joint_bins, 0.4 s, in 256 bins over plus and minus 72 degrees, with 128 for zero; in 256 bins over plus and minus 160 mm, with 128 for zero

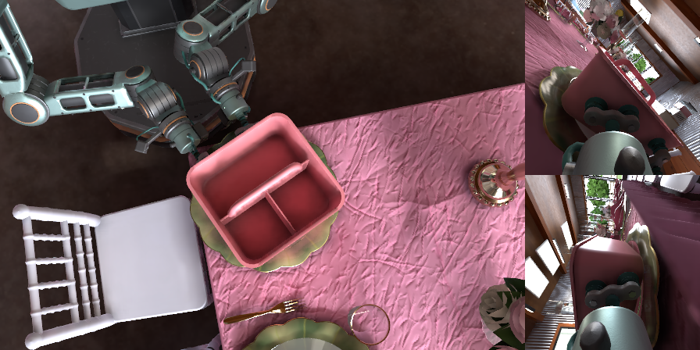R joints 30 11 94 106 -59 31 80, 502 91 618, 90 43 -2, 13 -31 -94, 40. L joints -7 11 132 129 -72 11 10, 455 201 630, 94 33 0, 28 -78 56, 40. Torso joints 388. Camera 732 165 1582, -20 4 -98, 20 98 0

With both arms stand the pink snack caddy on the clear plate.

126 130 127 132 125 127 125 255 126 127 126 130 127 125 126 255 128
